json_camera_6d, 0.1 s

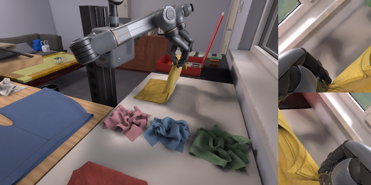R 179 -142 741, -16 87 47, 99 13 10, 0, tips 18 46 120, 25 60 125, 6 60 125, -13 53 121. L 269 -244 933, -15 84 53, -87 -36 34, 0, tips 15 -50 119, 24 -56 124, 6 -58 125, -13 -51 121. Base. Camera 1199, 0 -88 -47
{"right": {"position": [0.179, -0.142, 0.741], "rotation": [-0.027, -0.475, 0.879, 0.987, 0.128, 0.099], "gripper": 0.000, "thumb": [0.018, 0.046, 0.120], "index": [0.025, 0.060, 0.125], "middle": [0.006, 0.060, 0.125], "ring": [-0.013, 0.053, 0.121]}, "left": {"position": [0.269, -0.244, 0.933], "rotation": [-0.475, 0.408, -0.780, -0.868, -0.364, 0.338], "gripper": 0.000, "thumb": [0.015, -0.050, 0.119], "index": [0.024, -0.056, 0.124], "middle": [0.006, -0.058, 0.125], "ring": [-0.013, -0.051, 0.121]}, "base": [0.000, 0.000, 0.000]}

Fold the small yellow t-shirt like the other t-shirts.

{"right": {"position": [0.199, -0.118, 0.744], "rotation": [-0.026, -0.471, 0.882, 0.983, 0.149, 0.109], "gripper": 0.000, "thumb": [0.021, 0.070, 0.107], "index": [0.023, 0.040, 0.116], "middle": [0.006, 0.048, 0.120], "ring": [-0.013, 0.054, 0.121]}, "left": {"position": [0.290, -0.221, 0.936], "rotation": [-0.475, 0.409, -0.780, -0.864, -0.386, 0.324], "gripper": 0.000, "thumb": [0.021, -0.072, 0.107], "index": [0.022, -0.037, 0.115], "middle": [0.006, -0.046, 0.119], "ring": [-0.013, -0.052, 0.121]}, "base": [0.000, 0.000, 0.000]}
